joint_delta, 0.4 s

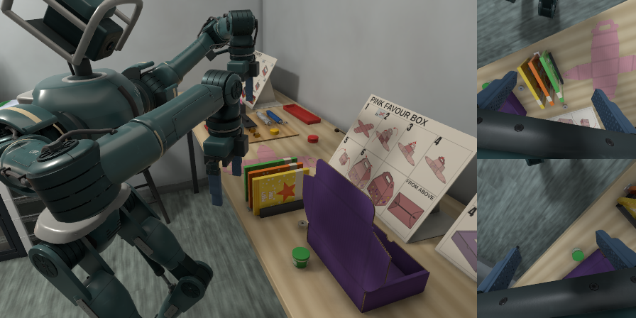R joints 103 28 -85 104 -76 98 -103, 412 -74 227, 0 0 -100, 0 100 0, 110. L joints 138 54 -109 116 124 -98 59, 354 221 311, 0 0 -100, 0 100 0, 110. Torso joints 352. Base. Camera 634 -619 588, -30 84 -46, 95 32 -4

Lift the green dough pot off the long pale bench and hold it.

R502499500503501501504500 L502504501504500500501500 B530489463
